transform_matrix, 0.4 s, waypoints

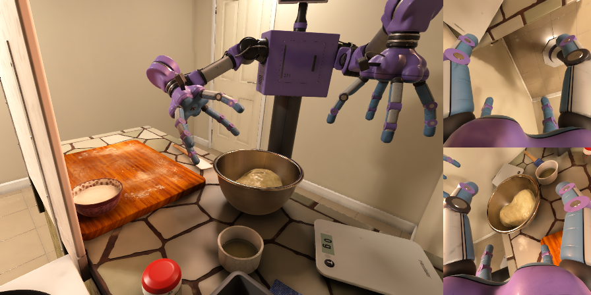R 667 -443 170, 56 60 -57, -29 -51 -81, 195, tips 0 -110 179, 110 0 179, 0 110 179, -110 0 179. L 737 -27 237, 0 0 -100, -45 -89 0, 195, tips 0 110 179, 110 0 179, 0 -110 179, -110 0 179. Camera 1288 -481 384, -92 9 -37, 7 100 5
right matrix: 0.775 -0.285 0.564 0.667 -0.621 -0.508 0.597 -0.443 0.116 -0.813 -0.571 0.170; gripper: 0.195; thumb: 0.000 -0.110 0.179; index: 0.110 0.000 0.179; middle: 0.000 0.110 0.179; ring: -0.110 0.000 0.179
left matrix: 0.894 -0.448 0.002 0.737 -0.448 -0.894 0.002 -0.027 0.001 -0.002 -1.000 0.237; gripper: 0.195; thumb: 0.000 0.110 0.179; index: 0.110 0.000 0.179; middle: 0.000 -0.110 0.179; ring: -0.110 0.000 0.179

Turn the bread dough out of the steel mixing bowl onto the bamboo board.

right matrix: 0.800 -0.336 0.497 0.656 -0.600 -0.446 0.664 -0.448 -0.001 -0.830 -0.558 0.150; index: 0.109 0.000 0.179; middle: 0.000 0.109 0.179; ring: -0.109 0.000 0.179
left matrix: 0.894 -0.448 0.001 0.737 -0.448 -0.894 0.001 -0.027 0.001 -0.002 -1.000 0.237
